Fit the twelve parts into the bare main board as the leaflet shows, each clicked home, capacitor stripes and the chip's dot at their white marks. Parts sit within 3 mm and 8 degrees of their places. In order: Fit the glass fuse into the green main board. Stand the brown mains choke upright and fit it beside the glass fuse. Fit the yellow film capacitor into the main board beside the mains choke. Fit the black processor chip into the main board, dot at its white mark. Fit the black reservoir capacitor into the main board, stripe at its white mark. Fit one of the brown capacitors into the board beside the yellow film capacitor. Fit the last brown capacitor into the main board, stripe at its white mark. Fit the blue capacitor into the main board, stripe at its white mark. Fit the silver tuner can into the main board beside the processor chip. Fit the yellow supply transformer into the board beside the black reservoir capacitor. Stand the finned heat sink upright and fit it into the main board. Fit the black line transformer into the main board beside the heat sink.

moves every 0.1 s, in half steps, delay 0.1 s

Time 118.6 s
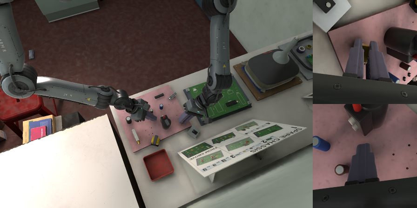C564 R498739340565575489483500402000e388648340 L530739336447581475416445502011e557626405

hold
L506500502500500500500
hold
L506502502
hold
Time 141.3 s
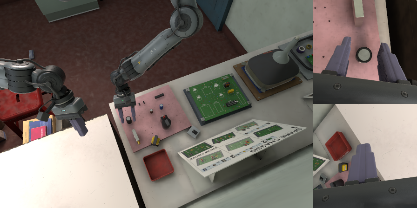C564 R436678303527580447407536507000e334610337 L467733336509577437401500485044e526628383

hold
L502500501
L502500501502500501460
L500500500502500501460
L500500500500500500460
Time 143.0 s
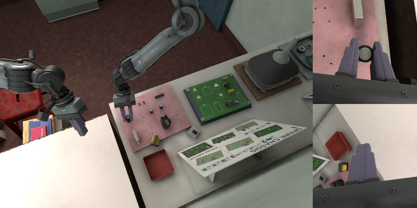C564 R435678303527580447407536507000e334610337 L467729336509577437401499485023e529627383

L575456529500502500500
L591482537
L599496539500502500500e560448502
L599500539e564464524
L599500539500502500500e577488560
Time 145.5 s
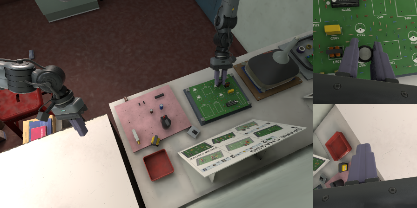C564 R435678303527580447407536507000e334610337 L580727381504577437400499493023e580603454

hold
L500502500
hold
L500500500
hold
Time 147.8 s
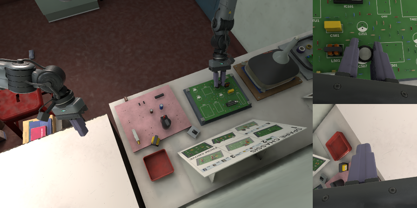C564 R436678303527580447407536507000e334610337 L581730381507577436401500488023e579606453

L495508503502514501500
L495508503502512501500
L495508503502510501500
L495508503502502501500
L495508503502494501500
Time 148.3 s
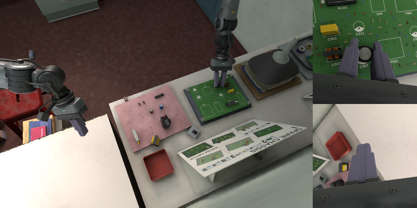C564 R436678303527580447407536507000e334610337 L580730381500577436400499500023e579605452

L495510503502492501500
L495510503502492501500
hold
hold
hold
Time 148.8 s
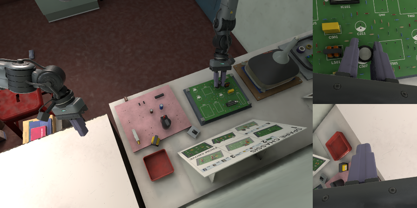C564 R436678303527580447407536507000e334610337 L580730381504577436400500493023e579606453

L493514502
L493518504
L493518504
L493518504
L493518504502500501500
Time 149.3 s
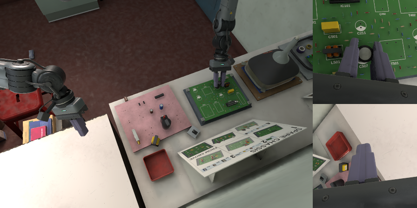C564 R436678303527580447407536507000e334610337 L580731381504577436400499493023e579607452

hold
L495514503
L496510501
L498508501
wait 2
L498504501
L498502501502500501514
hold
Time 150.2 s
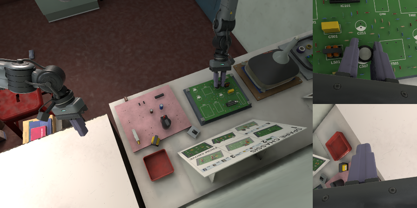C564 R436678303527580447407536507000e334610337 L580731381504577436400500493023e579606452

hold
hold
hold
hold
L501496498e504494495
L500476500e509478505
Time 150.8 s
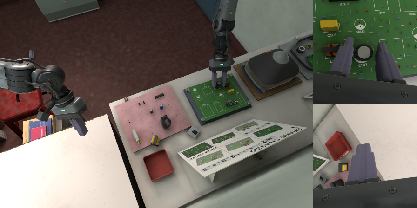C564 R436678303527580447407536507000e334610337 L580731381504577437400499493037e579606452

L496454499
L475448491500496500500
L449452480500494500500
L425470469500492500500
L412488466500490500500
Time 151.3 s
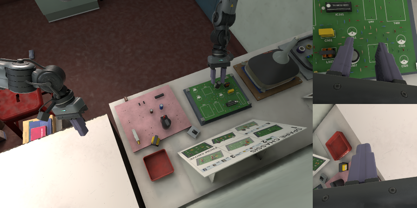C564 R436678303527580447407536507000e334610337 L574720379506577437400499490037e581599456

L404498464500490500500
L404500464500490500500e490538460
L406500464500488500500e486542453
L404500464500488500500
L404502464500490500500
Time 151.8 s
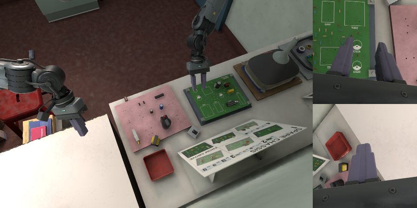C564 R436678303527580447407536507000e334610337 L549718369512577438402500480037e579607448

L404502464500490500500
L407500462500488500500
L404500464500488500500
L404500464500490500500e449556436
L406500464500490500500
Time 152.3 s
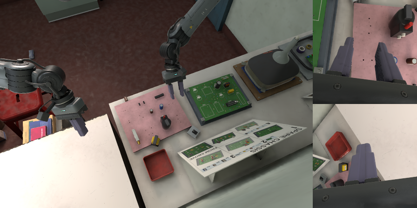C564 R436678303527580447407536507000e334610337 L522718359519578440405499470037e569623434

L408504465500488500500
L409512467500488500500
L426534474501492498500
L449552480501494498500
L475550491
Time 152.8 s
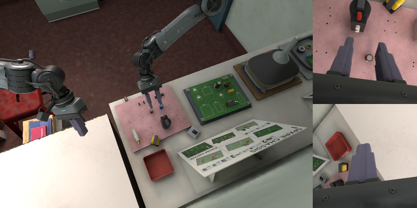C564 R435678303527580447407536507000e334610337 L498722349525578442408500461037e551637418

L494536500
L502522501
L502512501
L498506499
L500502500
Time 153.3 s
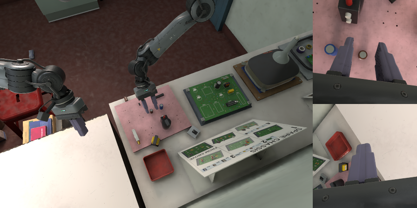C564 R436678303527580447407536507000e334610337 L495731348526578442409500459037e544641418

hold
hold
L501516498
L501530498
L500532500
L499526502
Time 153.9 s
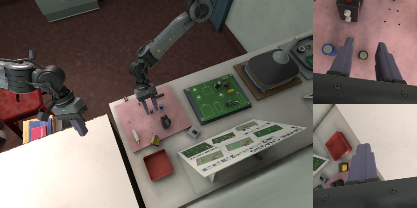C564 R436678303527580447407536507000e334610337 L495735348526578442409500459037e542643418

L502514501
L500504500
hold
L499500502498500501463
hold
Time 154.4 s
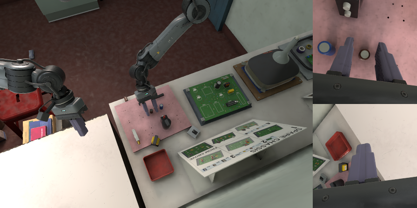C564 R436678303527580447407536507000e334610337 L495738348526578442409500459037e540644418

L500500500500500500500
hold
hold
hold
hold
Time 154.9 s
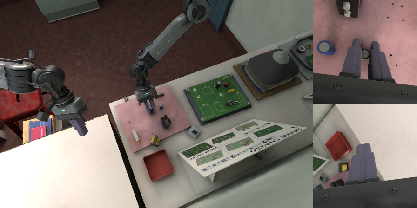C564 R436678303527580447407536507000e334610337 L495738348526577442409500459015e540644418

hold
hold
hold
hold
L500474500
L504448501
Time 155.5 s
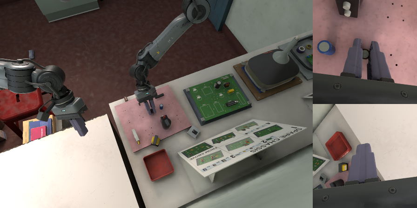C564 R436678303527580447407536507000e334610337 L495738348525577442409500459014e540644418

L524434502
L546434506500502500500
L571456513
L590480518500502500500
L598492521
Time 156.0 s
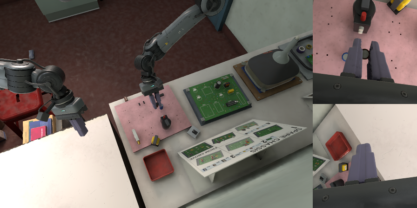C564 R436678303527580447407536507000e334610337 L504723350525577442408499460014e554635421

L600498521500502500500
L600500521500504500500
L600500521
L598500521500502500500
L596500520500502500500
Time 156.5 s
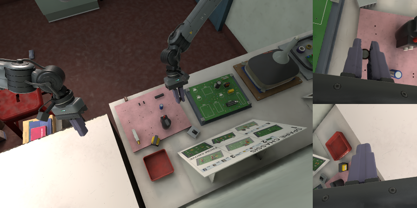C564 R436678303527580447407536507000e334610337 L532722356523577441407500462014e569624436

L598500522500502500500
L600500521500502500500
L600500521500502500500
L598500521500502500500
L598502521500502500500
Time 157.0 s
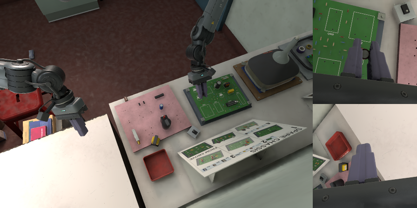C564 R436678303527580447407536507000e334610337 L559722362522577441407499464014e576613446

L596504520500502500500e513472514
L586516519500502500500e506486502
L571528515500502500500
L537532508
L510526503
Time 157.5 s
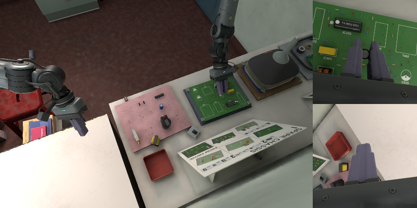C564 R436678303527580447407536507000e334610337 L584726367521577440406499466014e578608449

L498520499
L500512500
L500506500
hold
hold
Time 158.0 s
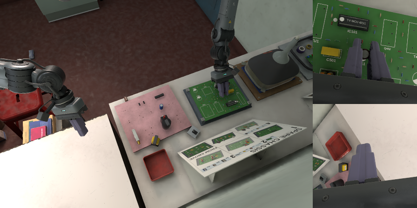C564 R436678303527580447407536507000e334610337 L585731367521577440406499466014e577611447

hold
L502502501
L502504501
L500506500
L498508499
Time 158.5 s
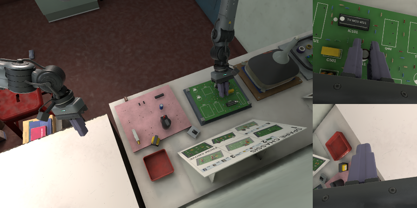C564 R436678303527580447407536507000e334610337 L585731367521577440406499466014e577612447

L500510500
L500512500
hold
hold
hold
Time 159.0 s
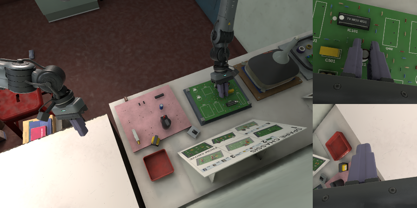C564 R436678303527580447407536507000e334610337 L585733367521577440406499466014e576613446

L497510503
L495516503
L495518505
L492518506
hold
hold
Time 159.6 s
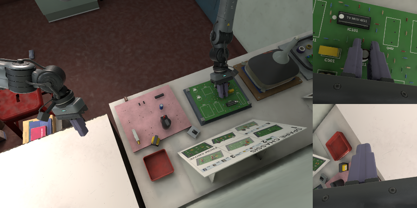C564 R436678303527580447407536507000e334610337 L585734367521577439406499466014e576614446

L495512505
L497508503
L497506503
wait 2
L497504503
L497502503502500501514
hold
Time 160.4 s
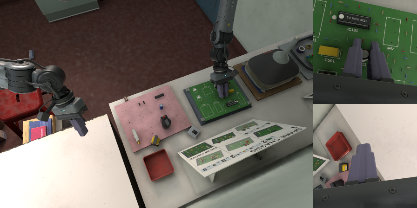C564 R436678303527580447407536507000e334610337 L585734367521577440406499466014e576614446

hold
hold
L498500501
hold
L501494498
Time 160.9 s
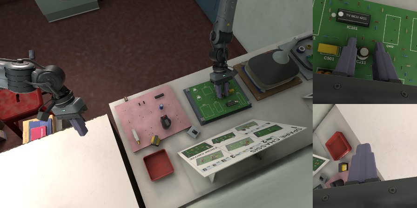C564 R436678303527580447407536507000e334610337 L584734367521578440406500466028e576614446

L500474500
L496452501
L469448500
L432460500502500501500
L405478499504500501500
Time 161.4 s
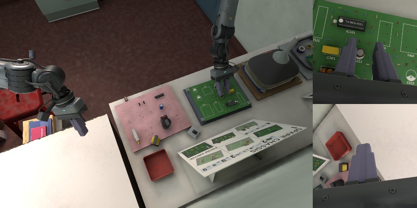C564 R436678303527580447407536507000e334610337 L582725367521578441406500466028e578608450

L397492499504500501500e496512491
L395500498504500501500e493522481
L392502500504500501500e487528480
L392502502504500501500
L392502502504500501503
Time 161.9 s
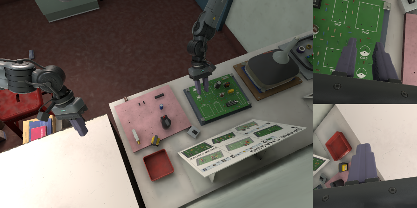C564 R436678303527580447407536507000e334610337 L554722367520580443406500466028e577612448

L393502498504500501500
L392500500503500503500
L392500500503500503500
L392502500504500501500
L390502499504500501500
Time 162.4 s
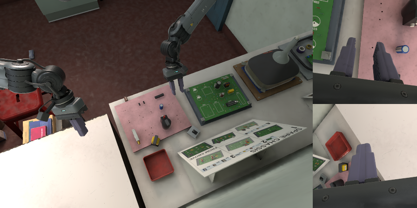C564 R436678303527580447407536507000e334610337 L524722367519582446406500466031e569623441

L392500500504500501500e450546447
L394500500504500501500
L394500500504500501500
L392502502504500501500
L392502500504500501503
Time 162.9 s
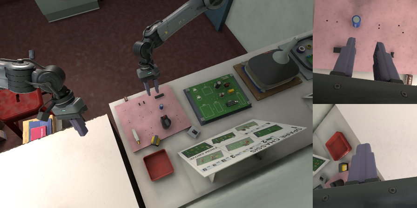C564 R436678303527580447407536507000e334610337 L493723368518585450406500466031e554636426

L392504500504500501500
L396512501504500501500
L415534500
L440554500502500501500
L470550502
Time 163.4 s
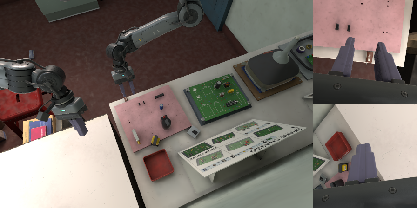C564 R435678303527580447407536507000e334610337 L465727367517586452406500466034e532646416

L491536502
L502524499
L502514501
hold
L500502500
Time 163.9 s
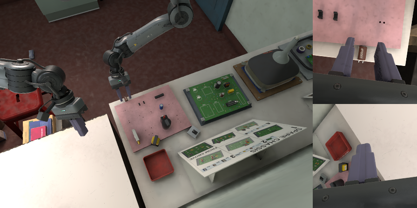C564 R436678303527580447407536507000e334610337 L461736368517586453406500466034e526650419

hold
hold
L499472502
L498444501501498504508
L487444501505484520500e520502524
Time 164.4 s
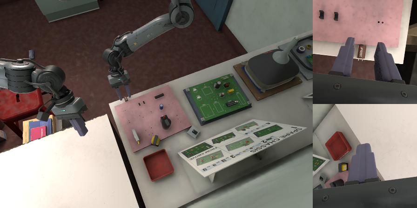C564 R435678303527580447407536507000e334610337 L461732368517587453406499466034e527649418

L474458505509468536515e505518574
L468480512511458544500e485524608
L472496511510452548500
L483504516512450549500
L492506523514450547500
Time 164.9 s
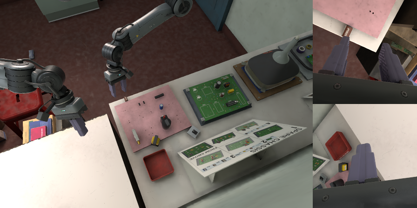C564 R435678303527580447407536507000e334610337 L454725370497593464429472435049e526653439

L500504531519450545500
L511502536524450542500
L521500543529450537500
L528498551532452534500
L534498557535454530500e385472558
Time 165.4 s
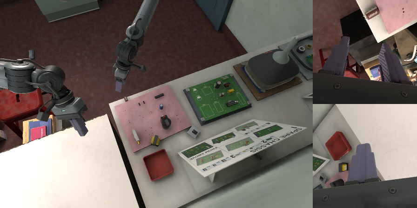C564 R436678303527580447407536507000e334610337 L457725380474594478481473406049e507651471

L541502563536456526500e391476526
L537524556532466521500e422488497
L526558540522478516500
L513566520512488509500
L505548505
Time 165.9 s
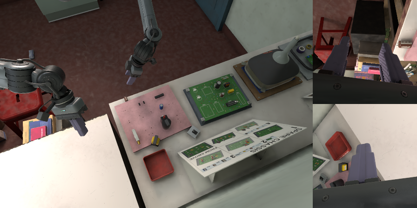C564 R436678303527580447407536507000e334610337 L465733394459591492517499401049e483646477

L504528501
L502516499
L501510498
hold
L500500500
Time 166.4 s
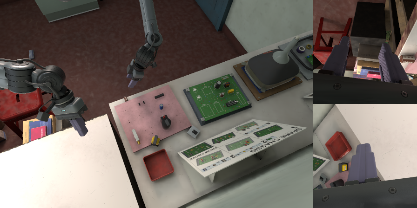C564 R436678303527580447407536507000e334610337 L465739395458591493517500401049e486648474

hold
hold
L500484500
L500458500500500500497
L492440490501492502500
L480434476500480506500e436482499
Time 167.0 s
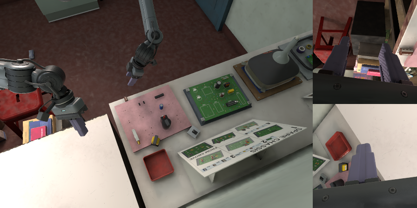C564 R436678303527580447407536507000e334610337 L465733394459591492518500402049e485647476

L469448461500468508500
L464476451501458511491
L465496447501452511500
L465502447499452510500
L468502450497452510500
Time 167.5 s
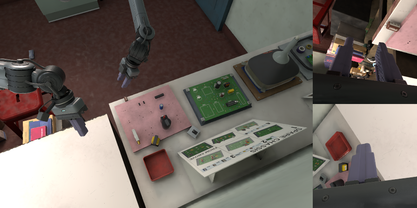C564 R436678303527580447407536507000e334610337 L456724382456587477552504414037e472643475

L475504454498452508500
L482504458496452507500
L488502461496452505500e480488505
L492504469496450505500e486490506
L499504475495450503500e493492511
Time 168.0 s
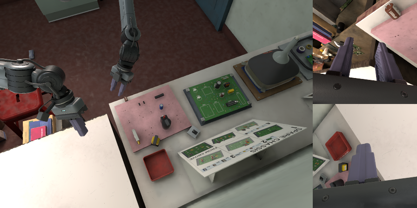C564 R436678303527580447407536507000e334610337 L451725370465583457584507446037e466640475

L505502483494452500500e491490510
L509500488492452500500e493488511
L514498495492452498500e500492515
L522494504491452495500e498490516
L528492512489452493500e492488514
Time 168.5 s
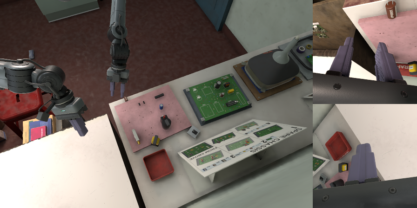C564 R436678303527580447407536507000e334610337 L453725366489579440599506490037e464638478

L528492518488454492500e487486511
L526514518489462493500e496498499
L521546514493472494500e508516479
L515554506495482495500e507520473
L506542502
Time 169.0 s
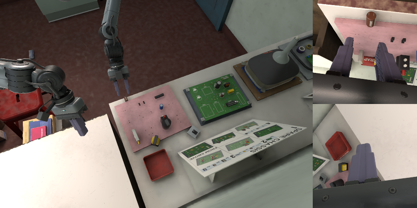C564 R436678303527580447407536507000e334610337 L460731371516573434597500525037e464637478

L499528502
L499516502
L500508500
hold
hold
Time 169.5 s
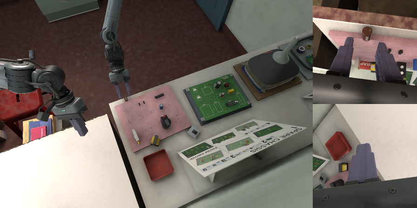C564 R436678303527580447407536507000e334610337 L460736371518573434596500526037e465640474

hold
L500500500504500501500
L501500498510498503497e504504495
L501502496514496504500
L501502496514496504500e505508489
Le521514493
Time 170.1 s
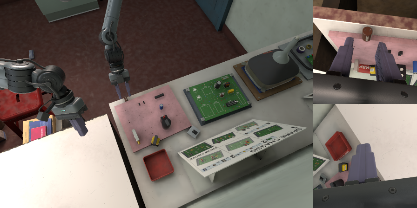C564 R436678303527580447407536507000e334610337 L460736370518577439596500528037e464640473

Le530516498
L502502501502500501500e530514498
L501502498508498502500e515510492
L501502496512496503500
L499500496513496506500
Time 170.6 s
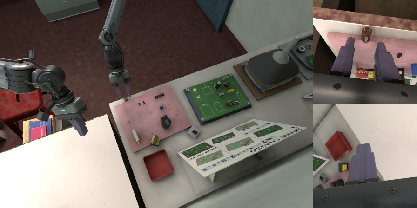C564 R436678303527580447407536507000e334610337 L461737370517581444596500529034e470644471

L501500498511498505500
L501500498508498502500
L501500498506498502500
hold
L502500501502500501500
